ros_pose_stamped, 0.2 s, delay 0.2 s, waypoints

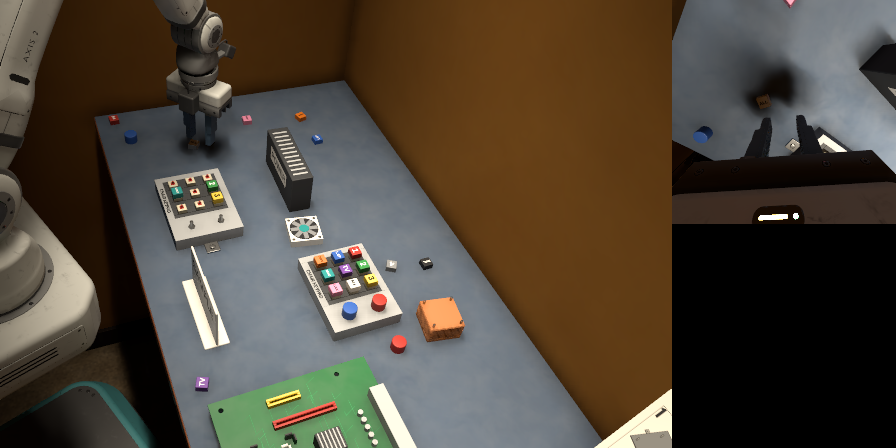R 517 150 57, -1 -1 -100, 39 -92 1, 32. Camera -57 -707 880, 54 45 -71, 73 -68 12
pose: {position: {x: 0.5166, y: 0.1495, z: 0.0569}, orientation: {x: 0.980, y: 0.198, z: -0.005, w: 0.004}}
gripper: {position: 0.0320}

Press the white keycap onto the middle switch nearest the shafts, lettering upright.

pose: {position: {x: 0.5312, y: 0.1801, z: 0.0497}, orientation: {x: 0.960, y: 0.279, z: -0.003, w: 0.001}}
